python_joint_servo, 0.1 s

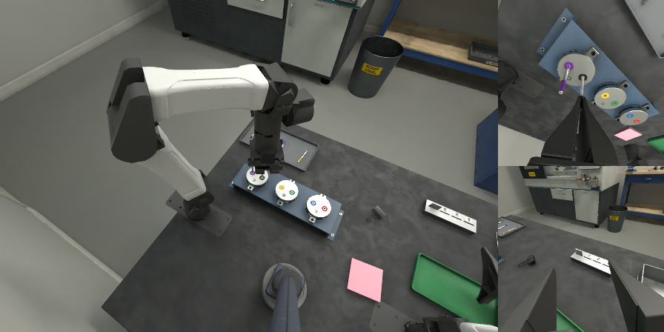R joints -65 3 143 61 18 54, 283 -368 128, 80 53 -27, 58 -80 14, 75. L joints 37 -14 116 83 76 -112, 221 180 117, -22 -13 -97, 53 -85 -1, 4. Camera -99 36 633, 48 28 -83, 51 -86 0
right.servo_j([-1.131, 0.060, 2.493, 1.056, 0.308, 0.939])
right.gripper.move(0.075)
left.servo_j([0.639, -0.236, 2.026, 1.454, 1.333, -1.954])
left.gripper.move(0.004)

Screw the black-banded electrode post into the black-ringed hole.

left.servo_j([0.639, -0.236, 2.026, 1.455, 1.333, -1.959])
left.gripper.move(0.019)
